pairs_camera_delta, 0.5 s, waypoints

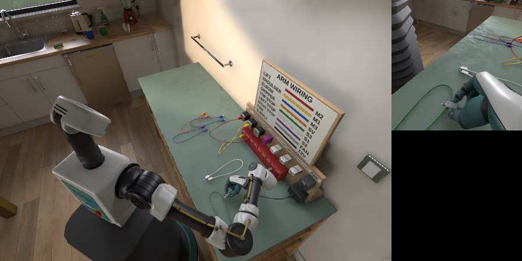R 165 316 1050, -36 82 44, -56 -57 60, 1, tips 16 36 124, 17 58 126, 7 45 63, -10 41 56, -22 42 51. Base. Camera 1039, -6 -69 -72

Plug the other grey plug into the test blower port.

position x=-38 y=-90 z=+19 rotation rx=+0.1 ry=-0.1 rz=+0.1 grip=-1 thumb thumb_x=+1 thumb_y=+14 thumb_z=-5 index index_x=+2 index_y=-15 index_z=-5 middle middle_x=+0 middle_y=+0 middle_z=+0 ring ring_x=+0 ring_y=+1 ring_z=+0 little little_x=+0 little_y=+0 little_z=+0 | base forward=+0 left=+0 turn_left=+0.0
